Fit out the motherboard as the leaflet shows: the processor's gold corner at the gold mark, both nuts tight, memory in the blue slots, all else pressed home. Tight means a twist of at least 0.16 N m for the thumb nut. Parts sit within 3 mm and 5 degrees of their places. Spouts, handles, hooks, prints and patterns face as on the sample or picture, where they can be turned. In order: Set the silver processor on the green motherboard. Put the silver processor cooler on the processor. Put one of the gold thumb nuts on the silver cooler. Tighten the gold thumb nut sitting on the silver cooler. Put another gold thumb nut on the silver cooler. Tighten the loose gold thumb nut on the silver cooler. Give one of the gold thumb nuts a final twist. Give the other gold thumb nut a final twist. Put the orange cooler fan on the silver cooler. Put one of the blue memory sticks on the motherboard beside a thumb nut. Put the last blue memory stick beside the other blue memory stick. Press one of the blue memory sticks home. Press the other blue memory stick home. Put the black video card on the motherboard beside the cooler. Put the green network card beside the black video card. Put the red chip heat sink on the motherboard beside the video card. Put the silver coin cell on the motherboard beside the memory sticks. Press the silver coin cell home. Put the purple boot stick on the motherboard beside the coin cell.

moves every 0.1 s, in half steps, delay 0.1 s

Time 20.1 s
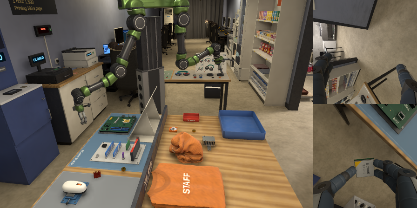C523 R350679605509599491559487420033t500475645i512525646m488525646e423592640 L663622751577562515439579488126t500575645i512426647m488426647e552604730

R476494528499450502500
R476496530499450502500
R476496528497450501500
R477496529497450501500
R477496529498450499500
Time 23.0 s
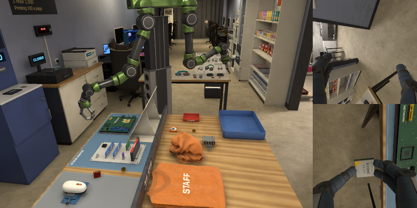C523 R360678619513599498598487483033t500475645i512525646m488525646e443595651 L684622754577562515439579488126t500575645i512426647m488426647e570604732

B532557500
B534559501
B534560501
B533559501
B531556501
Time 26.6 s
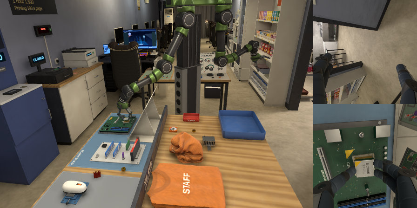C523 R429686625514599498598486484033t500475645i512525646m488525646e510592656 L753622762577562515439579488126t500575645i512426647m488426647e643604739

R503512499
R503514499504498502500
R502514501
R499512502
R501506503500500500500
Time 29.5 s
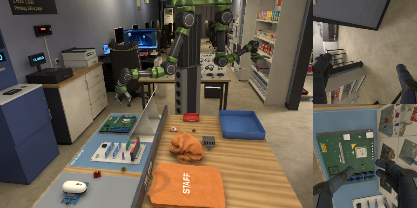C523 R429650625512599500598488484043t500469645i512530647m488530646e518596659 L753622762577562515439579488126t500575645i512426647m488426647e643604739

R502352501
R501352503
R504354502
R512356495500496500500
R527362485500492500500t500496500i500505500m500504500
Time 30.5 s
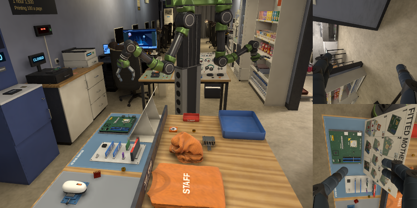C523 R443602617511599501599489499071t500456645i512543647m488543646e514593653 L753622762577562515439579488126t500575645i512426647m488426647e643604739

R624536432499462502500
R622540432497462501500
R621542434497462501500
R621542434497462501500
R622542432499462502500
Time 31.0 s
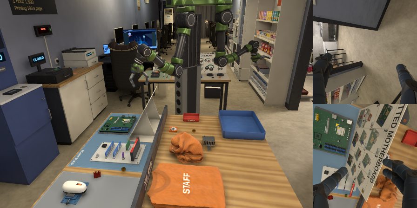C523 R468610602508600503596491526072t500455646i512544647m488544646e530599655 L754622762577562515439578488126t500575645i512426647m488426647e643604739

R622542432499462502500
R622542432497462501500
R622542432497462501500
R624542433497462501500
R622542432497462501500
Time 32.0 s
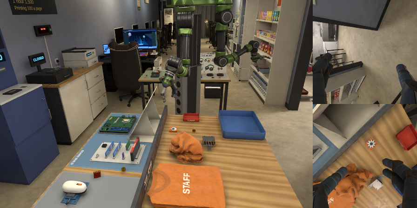C523 R517627574503600504570495571072t500455646i512544647m488544646e549603662 L754622762577562515439578488126t500575645i512426647m488426647e643604739

R622542432496462500500
R622542432496462500500
R619542433496462500500
R619542433496462500500
R619542433496462500500
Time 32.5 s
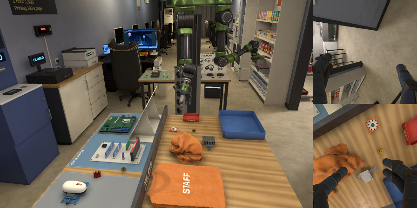C523 R542636560501600503548497587072t500455646i512544647m488544646e552603658 L754622762577562515439578488126t500575645i512426647m488426647e643604739

R621544434497462501500
R618550435497462501500
R611562440496464500500
R595578447496470498500
R578590458496476498500
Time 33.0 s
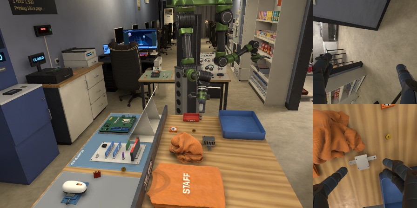C523 R566647547500600501524499597072t500455646i512544647m488544646e556600649 L754622762577562515439578488126t500575645i512426647m488426647e643604739

R556602469498482499500
R538610480498488499500
R520612488498492499500
R509610496
R503590499
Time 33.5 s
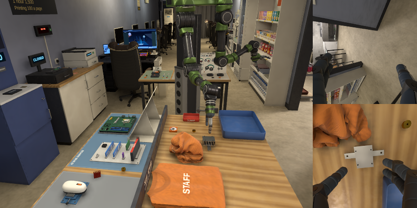C523 R576668541500600501513499599072t500455646i512544647m488544646e560598642 L754622762577562515439578488126t500575645i512426647m488426647e643604739

R499566502
R499536502
hold
hold
hold
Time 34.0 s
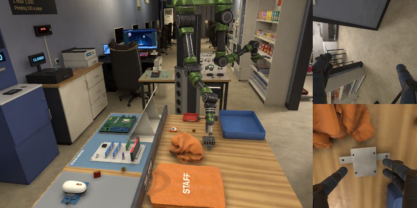C523 R576679541500600501513499599072t500455646i512544647m488544646e561597638 L754622762577562515439578488126t500575645i512426647m488426647e643604739

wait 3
R496500503
hold
hold
R497498501
hold
hold
R497510501
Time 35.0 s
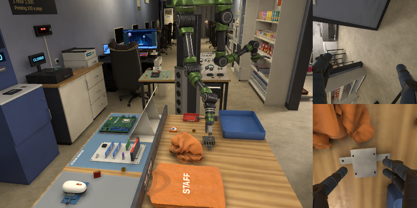C523 R576679541500600500513500599072t500455646i512544647m488544646e561597639 L754622762577562515439578488126t500575645i512426647m488426647e643604739

R497522501498500499500
R497534501
R499540502
R500542500
R500536500
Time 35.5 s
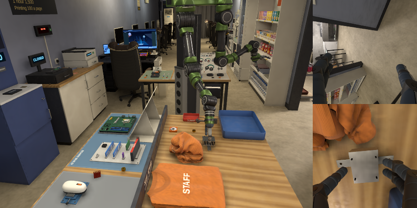C523 R576685541500600500513500599072t500455646i512544647m488544646e561596637 L754622762577562515439578488126t500575645i512426647m488426647e643604739

R499524502
hold
hold
R499500502t500504500i500496500m500496500
Rt500512500i500488500m500488500
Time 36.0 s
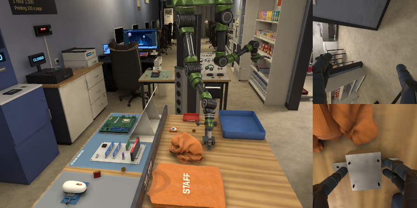C523 R576689541500600500513500599072t500455646i512544647m488544646e561595634 L754622762577562515439578488126t500575645i512426647m488426647e643604739

Rt500512500i500488500m500488500
Rt500507500i500493500m500493500
Rt500513497i500491498m500491498
Rt500531489i500477494m500477494
Rt500545479i500464488m500464488
Rt500544478i500463487m500463487
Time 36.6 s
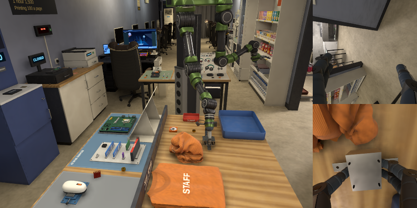C523 R576689541500600500513500599052t500466645i512535646m488535646e562594634 L754622762577562515439578488126t500575645i512426647m488426647e643604739

Rt500545478i500460486m500460486
Rt500544478
hold
hold
hold
R499496502
R499494502
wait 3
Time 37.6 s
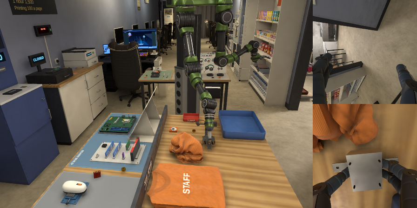C523 R576689541500600500513500599051t500467644i512535646m488535646e561595634 L754622762577562515439578488126t500575645i512426647m488426647e643604739

hold
R499484502
R499466502
R499432502
R501402503
R503372504
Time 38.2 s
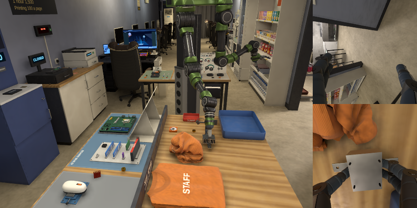C523 R576684541500600500513500599051t500467644i512535646m488535646e561596637 L754622762577562515439578488126t500575645i512426647m488426647e643604739

R505358507
R514352512
R522354521
R534356530502502501500
R541360538
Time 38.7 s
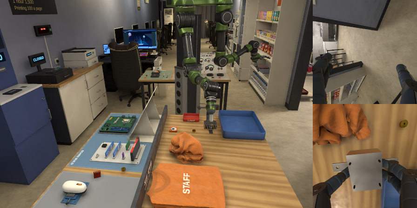C523 R578658542500600499513501599051t500467644i512535646m488535646e560599644 L754622762577562515439578488126t500575645i512426647m488426647e643604739

R549362543
R552364547503504499500
R554366548
R554368548503504499500
R553372545
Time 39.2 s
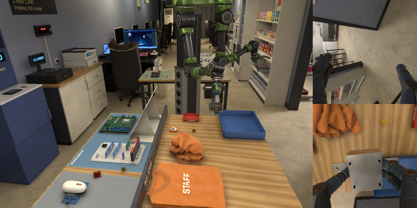C523 R587630550500600500515500599051t500467644i512535646m488535646e563599646 L754622762577562515439578488126t500575645i512426647m488426647e643604739

R548382542
R538406535
R528432524503502499500
R515460515
hold
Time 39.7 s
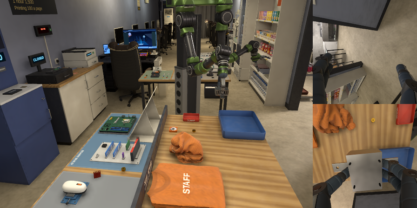C523 R596609558500600501516499599051t500467644i512535646m488535646e568597642 L754622762577562515439578488126t500575645i512426647m488426647e643604739

hold
Rt500543479i500460485
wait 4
R497500501
hold
hold
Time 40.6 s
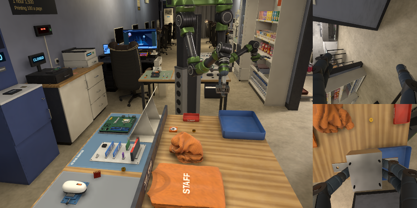C523 R597607559500600502516498599051t500467644i512535646m488535646e569597641 L754622762577562515439578488126t500575645i512426647m488426647e643604739

hold
hold
B499499500
B495497500
B490494500
B484490500
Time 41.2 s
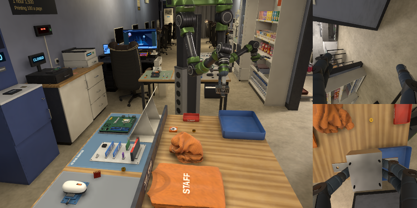C523 R597607559500600502516498599051t500467644i512535646m488535646e568597642 L753623762577562515439578488126t500575645i512426647m488426647e642604740

R493496505498500499500 B478486500
R491496504 B473482500
B468479501
B464476501
B459474500
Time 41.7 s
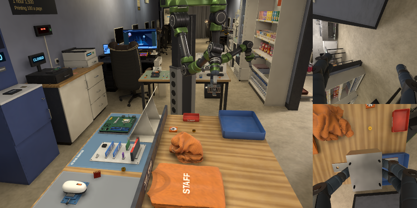C523 R583607564500600501516499599051t500467644i512535646m488535646e554597648 L740622768577562515439578488126t500575645i512426647m488426647e628604745

B456471500
B452469500
B448466501
B445464501
B443463501
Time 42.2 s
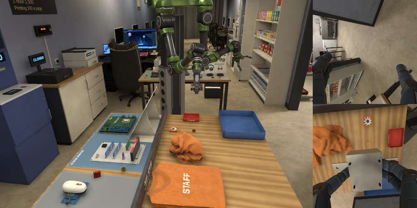C523 R557607575500600501516499599051t500467644i512535646m488535646e527597658 L713623778577562515439578488126t500575645i512426647m488426647e601604756

B441462500
B439460500
B438459500
B437459501
B437460501
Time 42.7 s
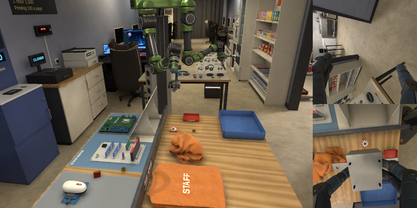C523 R521607589500600501516499599051t500467644i512535646m488535646e492597672 L677622792577562515439578488126t500575645i512426647m488426647e566604770

B437460501
B439460500
B440461500
B442462500
B444464501
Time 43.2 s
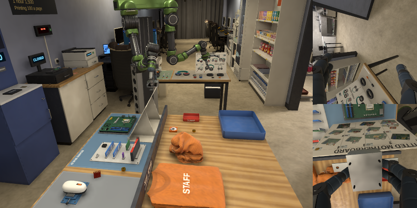C523 R484607603501600501516499599051t500467644i512535646m488535646e456597686 L640622807577562515439578488126t500575645i512426647m488426647e529604784

B447465501
B450468500
B453470500
B457472500
Rt500543480m500460485 B462475501
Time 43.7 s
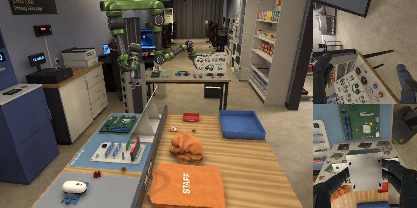C523 R454607615501600501516499599051t500467644i512535646m488535646e425597698 L609622819577562516439579488126t500575645i512426647m488426647e498604796

B467478501
B472482500
B476485500
B482488500
B487491500
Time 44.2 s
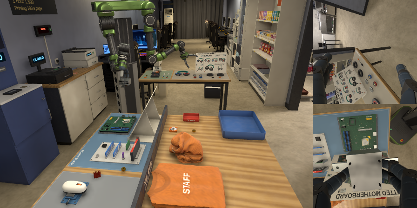C523 R435607622501600501515499599051t500467644i512535646m488535646e406597705 L590622827577562516439579487126t500575645i512426647m488426647e479604804

B493495500
hold
hold
hold
hold
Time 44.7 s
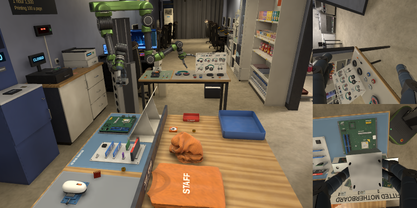C523 R431607624501600501515499599051t500467644i512535646m488535646e402597707 L586622828577562516439579487126t500575645i512426647m488426647e475604805

hold
hold
hold
hold
hold
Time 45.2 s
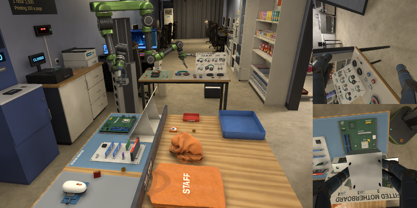C523 R431607624501600501515499599051t500467644i512535646m488535646e402597707 L586622829577562516439578487126t500575645i512426647m488426647e475604805

hold
hold
hold
hold
R496508503
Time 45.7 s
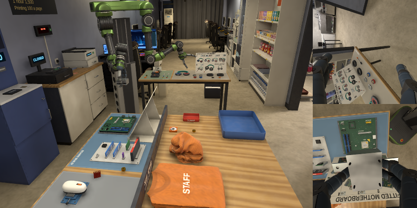C523 R431607624500600501515499599051t500467644i512535646m488535646e402597707 L586622828577562516439578487126t500575645i512426647m488426647e475604805

R495524504
R493554505
R491578509500502500500
R491598509
R491606509500502500500
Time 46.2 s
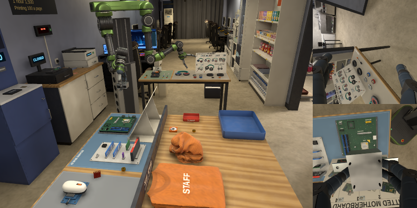C523 R430616624500600501516499599051t500467644i512535646m488535646e400598710 L586622828577562516439578487126t500575645i512426647m488426647e475604805

R494610506
R495612504
R498612504
R498614504
R499612502
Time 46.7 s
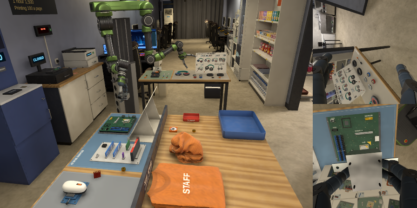C523 R430639625500600502517498599051t500467644i512535646m488535646e397601717 L586622828577562516439578487126t500575645i512426647m488426647e475604805

R498612504
R498612504
R498610504
R499608502
R499600502
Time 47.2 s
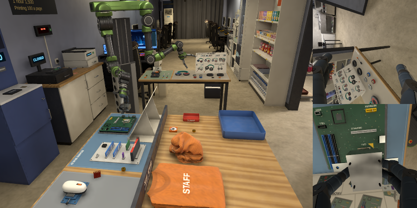C523 R430662625500600502517498599051t500467644i512535646m488535646e395602720 L586622828577562516439578487126t500575645i512426647m488426647e475604805

R499580502
R498558504
R498532504
hold
Rt500543481i500460484m500460484
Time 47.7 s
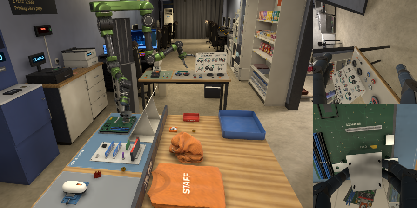C523 R430677625500600502517498599051t500467644i512535646m488535646e396601718 L586622828577562516439578487126t500575645i512426647m488426647e475604805

hold
hold
R498504499
R497510496501500498500
R497516496
R498518499
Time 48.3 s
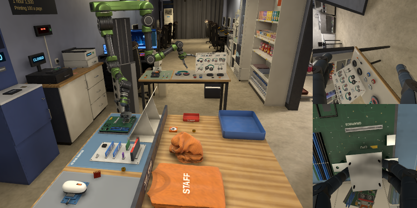C523 R430678625501600502516498599051t500467644i512535646m488535646e396601718 L586622828577562516439578487126t500575645i512426647m488426647e475604805

R499518502
R499516502
R499514502
R499512502
R499506502
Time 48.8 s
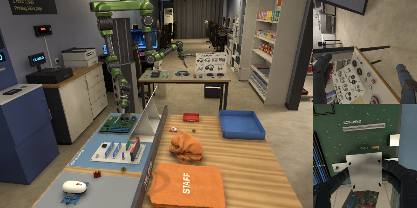C523 R430682625501600502517498599051t500467644i512535646m488535646e397601716 L586622828577562516439578487126t500575645i512426647m488426647e475604805

Rt500534488i500469490m500469490
R497500501t500512498i500489498m500489498
Rt500499500i500501500m500501500
R497500501t500498500i500502500m500502500
Rt500497500i500503500m500503500
Rt500497500i500503500m500503500
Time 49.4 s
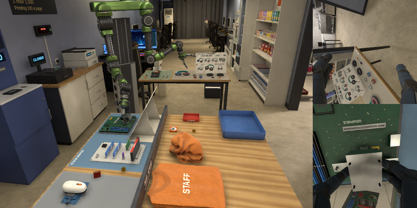C523 R430682625501600502516498599056t500464645i512538646m488538646e397601716 L586622828577562516439578487126t500575645i512426647m488426647e475604805

Rt500492500i500506500m500506500
Ri500504500m500504500
Rt500495500
Rt500498501
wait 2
R499494502
R499488502
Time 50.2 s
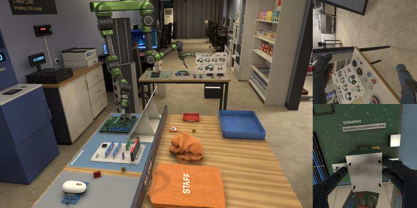C523 R429682625501600502516498599070t500456645i512542646m488542646e397601716 L586622828577562516439578487126t500575645i512426647m488426647e475604805

R499478502
R499470502t500504500i500496500m500495500
R500460509500494500500t500512500i500488500m500488500
R501452514500488500500t500512500i500488500m500488500
R503448524500482500500t500512500i500488500m500488500
